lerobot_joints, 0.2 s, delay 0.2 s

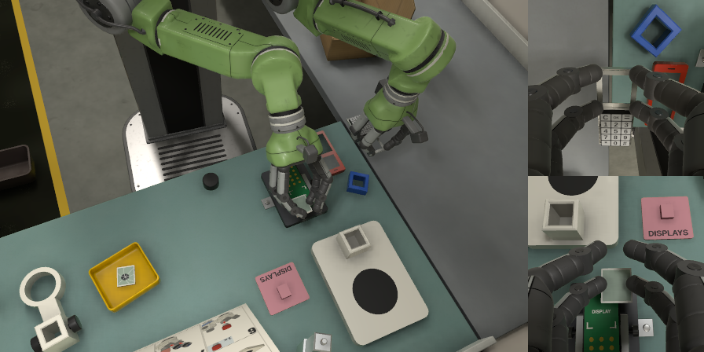R joints -46 0 52 43 -7 -76 156, 563 155 97, 65 7 -76, 12 -99 0, 13, tips 18 -15 147, 18 14 147, -18 17 147, -18 -17 147. L joints 21 -9 49 70 55 -141 131, 462 344 84, 0 0 -100, 12 -99 0, 22, tips 18 18 145, 18 -20 146, -18 -20 146, -18 21 146. Torso joints 705. Base. Camera 843 -41 792, -45 18 -88, 29 96 5
{"right_j1.pos": -46.4, "right_j2.pos": -0.4, "right_j3.pos": 52.0, "right_j4.pos": 43.5, "right_j5.pos": -6.6, "right_j6.pos": -75.8, "right_j7.pos": 156.3, "right_grip.pos": 10, "right_thumb_x.pos": 18.4, "right_thumb_y.pos": -14.8, "right_thumb_z.pos": 146.9, "right_index_x.pos": 18.4, "right_index_y.pos": 14.4, "right_index_z.pos": 146.7, "right_middle_x.pos": -18.4, "right_middle_y.pos": 17.0, "right_middle_z.pos": 147.1, "right_ring_x.pos": -18.4, "right_ring_y.pos": -17.0, "right_ring_z.pos": 147.2, "left_j1.pos": 20.9, "left_j2.pos": -9.4, "left_j3.pos": 49.3, "left_j4.pos": 69.5, "left_j5.pos": 54.6, "left_j6.pos": -141.1, "left_j7.pos": 130.7, "left_grip.pos": 18, "left_thumb_x.pos": 18.4, "left_thumb_y.pos": 18.4, "left_thumb_z.pos": 145.5, "left_index_x.pos": 18.4, "left_index_y.pos": -19.7, "left_index_z.pos": 146.0, "left_middle_x.pos": -18.4, "left_middle_y.pos": -19.7, "left_middle_z.pos": 145.9, "left_ring_x.pos": -18.4, "left_ring_y.pos": 21.3, "left_ring_z.pos": 146.2, "t1.pos": 705.1, "forward.pos": 0.0, "left.pos": 0.0, "turn_left.pos": 0.0}

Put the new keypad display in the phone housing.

{"right_j1.pos": -51.6, "right_j2.pos": -3.2, "right_j3.pos": 50.1, "right_j4.pos": 45.1, "right_j5.pos": -12.8, "right_j6.pos": -73.7, "right_j7.pos": 163.4, "right_grip.pos": 11, "right_thumb_x.pos": 18.4, "right_thumb_y.pos": -15.0, "right_thumb_z.pos": 146.9, "right_index_x.pos": 18.4, "right_index_y.pos": 14.7, "right_index_z.pos": 146.8, "right_middle_x.pos": -18.4, "right_middle_y.pos": 6.5, "right_middle_z.pos": 143.1, "right_ring_x.pos": -18.4, "right_ring_y.pos": -6.5, "right_ring_z.pos": 143.3, "left_j1.pos": 20.8, "left_j2.pos": -9.4, "left_j3.pos": 49.3, "left_j4.pos": 69.5, "left_j5.pos": 54.6, "left_j6.pos": -141.0, "left_j7.pos": 130.7, "left_grip.pos": 6, "left_thumb_x.pos": 18.4, "left_thumb_y.pos": -5.1, "left_thumb_z.pos": 134.0, "left_index_x.pos": 18.4, "left_index_y.pos": 17.3, "left_index_z.pos": 125.0, "left_middle_x.pos": -18.4, "left_middle_y.pos": 15.7, "left_middle_z.pos": 126.4, "left_ring_x.pos": -18.4, "left_ring_y.pos": -16.2, "left_ring_z.pos": 125.8, "t1.pos": 705.1, "forward.pos": 0.1, "left.pos": 0.0, "turn_left.pos": 0.0}
